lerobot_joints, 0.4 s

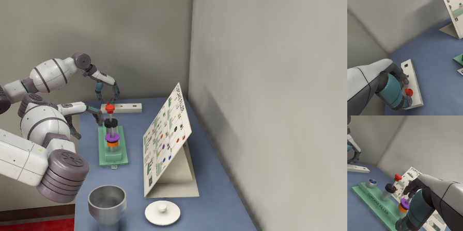R joints 74 18 -94 123 -4 -96 88, 550 166 155, 45 8 -89, 88 16 45, 79, tips 21 8 153, 33 108 155, 9 108 155. L joints 31 38 12 83 43 -73 -14, 697 622 62, 0 -1 -100, -100 0 0, 35, tips 22 -29 154, 34 -85 155, 9 -85 155. Torso joints 540. Base. Camera 442 -1226 914, 29 84 -45, 95 -31 3
{"right_j1.pos": 74.5, "right_j2.pos": 18.1, "right_j3.pos": -93.9, "right_j4.pos": 122.9, "right_j5.pos": -4.3, "right_j6.pos": -95.9, "right_j7.pos": 88.1, "right_grip.pos": 67, "right_thumb_x.pos": 21.3, "right_thumb_y.pos": 8.4, "right_thumb_z.pos": 153.5, "right_index_x.pos": 33.3, "right_index_y.pos": 107.9, "right_index_z.pos": 154.8, "right_middle_x.pos": 9.2, "right_middle_y.pos": 108.1, "right_middle_z.pos": 155.0, "left_j1.pos": 30.6, "left_j2.pos": 38.5, "left_j3.pos": 12.2, "left_j4.pos": 82.8, "left_j5.pos": 42.6, "left_j6.pos": -72.6, "left_j7.pos": -14.4, "left_grip.pos": 30, "left_thumb_x.pos": 21.7, "left_thumb_y.pos": -28.9, "left_thumb_z.pos": 153.8, "left_index_x.pos": 33.7, "left_index_y.pos": -85.0, "left_index_z.pos": 155.1, "left_middle_x.pos": 9.2, "left_middle_y.pos": -84.6, "left_middle_z.pos": 154.5, "t1.pos": 540.1, "forward.pos": 0.0, "left.pos": 0.0, "turn_left.pos": 0.0}

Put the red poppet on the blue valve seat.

{"right_j1.pos": 74.4, "right_j2.pos": 18.1, "right_j3.pos": -94.0, "right_j4.pos": 122.9, "right_j5.pos": -4.3, "right_j6.pos": -95.8, "right_j7.pos": 88.1, "right_grip.pos": 67, "right_thumb_x.pos": 21.4, "right_thumb_y.pos": 8.5, "right_thumb_z.pos": 153.5, "right_index_x.pos": 33.3, "right_index_y.pos": 108.1, "right_index_z.pos": 154.8, "right_middle_x.pos": 9.2, "right_middle_y.pos": 108.2, "right_middle_z.pos": 155.0, "left_j1.pos": 30.3, "left_j2.pos": 38.2, "left_j3.pos": 12.1, "left_j4.pos": 82.3, "left_j5.pos": 42.4, "left_j6.pos": -71.7, "left_j7.pos": -14.8, "left_grip.pos": 24, "left_thumb_x.pos": 21.8, "left_thumb_y.pos": -33.6, "left_thumb_z.pos": 153.6, "left_index_x.pos": 33.8, "left_index_y.pos": -82.5, "left_index_z.pos": 154.2, "left_middle_x.pos": 9.2, "left_middle_y.pos": -82.9, "left_middle_z.pos": 154.4, "t1.pos": 540.1, "forward.pos": 0.1, "left.pos": 0.0, "turn_left.pos": 0.0}
